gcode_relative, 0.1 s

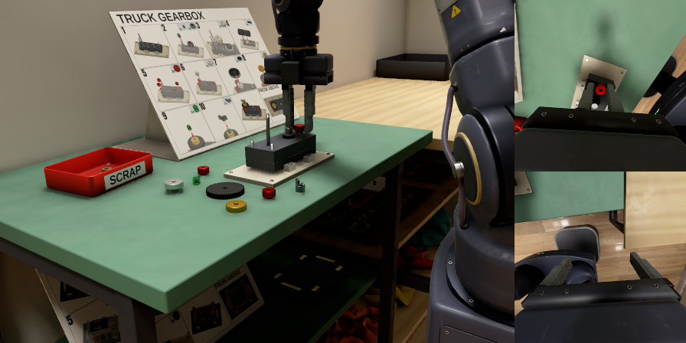R 266 -277 217, 0 0 -100, 0 -100 0, 110. L 472 -29 65, 0 0 -100, -96 -27 1, 24. Camera -22 703 263, 60 -74 -31, -78 -62 -3

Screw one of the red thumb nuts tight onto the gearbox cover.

T2 G91 G1 X0.0 Y-0.4 Z-0.3 A0.0 B0.0 C-1.2 S13.8
